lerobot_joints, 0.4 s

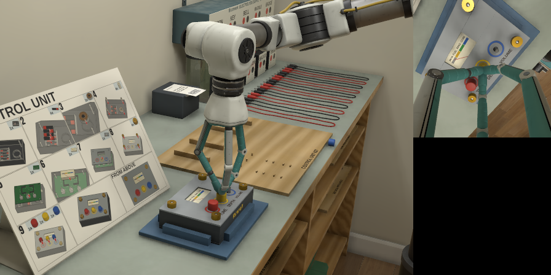R joints 69 -3 -81 76 -114 94 72, 429 204 84, 0 1 -100, -100 -6 0, 0, tips 0 -3 199, 4 4 199, -5 3 199. Torso joints 459. Base. Camera 45 1179 616, 37 -85 -37, -91 -41 5
{"j1.pos": 68.5, "j2.pos": -3.3, "j3.pos": -80.7, "j4.pos": 75.5, "j5.pos": -113.9, "j6.pos": 93.9, "j7.pos": 72.4, "grip.pos": 0, "thumb_x.pos": 0.0, "thumb_y.pos": -2.8, "thumb_z.pos": 198.6, "index_x.pos": 4.1, "index_y.pos": 3.7, "index_z.pos": 198.5, "middle_x.pos": -4.5, "middle_y.pos": 3.5, "middle_z.pos": 198.6, "t1.pos": 458.6, "forward.pos": 0.0, "left.pos": 0.0, "turn_left.pos": 0.0}

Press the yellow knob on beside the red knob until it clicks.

{"j1.pos": 70.0, "j2.pos": -0.9, "j3.pos": -79.7, "j4.pos": 80.0, "j5.pos": -112.0, "j6.pos": 96.3, "j7.pos": 74.1, "grip.pos": 0, "thumb_x.pos": 0.0, "thumb_y.pos": -7.9, "thumb_z.pos": 199.7, "index_x.pos": 7.1, "index_y.pos": 3.7, "index_z.pos": 199.7, "middle_x.pos": -6.6, "middle_y.pos": 3.4, "middle_z.pos": 199.7, "t1.pos": 458.1, "forward.pos": -0.4, "left.pos": 0.2, "turn_left.pos": 0.0}
